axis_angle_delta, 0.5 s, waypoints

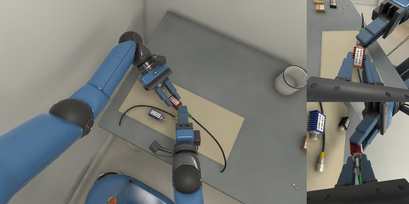R 501 20 112, 83 42 -36, 28 25 93, 18. L 527 69 101, -31 -85 -43, -94 35 0, 24. Base. Camera 268 3 871, 27 14 -95, 48 -88 0

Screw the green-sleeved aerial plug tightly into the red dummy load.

right position: 0.0 0.0 0.1; rotation: 0.26 0.89 -0.37 5.4; gripper: 0.0
left position: 0.0 -0.1 0.0; rotation: 0.10 -0.84 0.53 0.3; gripper: 0.0
base: 0.0 0.0 0.0
